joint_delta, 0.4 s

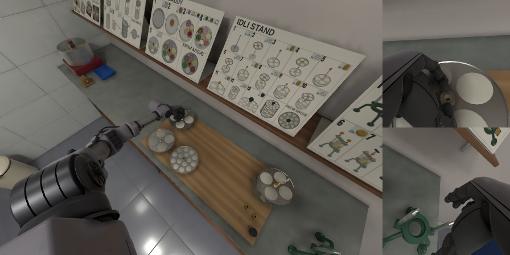R joints 21 3 116 -7 -100 0, 523 -317 283, 0 -12 -99, 99 -11 1, 96, tips 15 -12 123, 26 105 124, 5 106 125, -16 106 122, -40 102 103. L joints 0 45 72 56 -37 28, 474 587 57, 22 -40 -89, -80 -60 7, 8, tips 15 -29 108, 22 -59 110, 5 -44 63, -12 -42 56, -27 -39 52. Torso joints 550. Base. Head 56 57. Camera 199 58 850, 30 46 -84, 83 -55 0

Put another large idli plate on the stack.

R500499500499500500500t500500500 L484520529501494528492t502493498i500506497m500500500r500499500l500499499 B500500500
